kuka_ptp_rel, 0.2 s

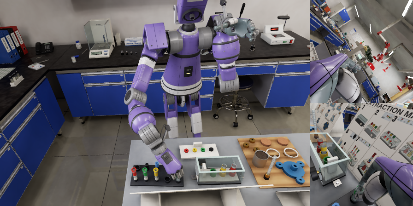R joints 48 31 -23 69 60 -63 -11, 569 -224 922, -9 25 -96, 94 34 0, 6, tips 15 31 124, 15 61 125, 6 43 72, -10 40 63. L joints 68 -11 -21 133 -11 -97 100, 456 3 1467, 68 -73 7, -73 -68 -4, 96, tips 15 12 123, 21 -106 124, 4 -106 125, -13 -107 122. Torso joints 523. Base. Camera 1079 -380 1670, -81 13 -58, 20 98 -7

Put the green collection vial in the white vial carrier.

R: PTP_REL {A1 0.43, A2 0.68, A3 -0.55, A4 0.92, A5 0.40, A6 -0.42, A7 0.96}
R: GRIP(0.0)
R: SET_thumb({thumb_x 0.2, thumb_y 1.3, thumb_z 0.1})
R: SET_middle({middle_x 0.0, middle_y 0.1, middle_z -1.2})
R: SET_ring({ring_x 0.0, ring_y 0.0, ring_z -1.3})
L: PTP_REL {A1 0.07, A2 -0.02, A3 0.00, A4 -0.01, A5 -0.01, A6 -0.03, A7 -0.01}
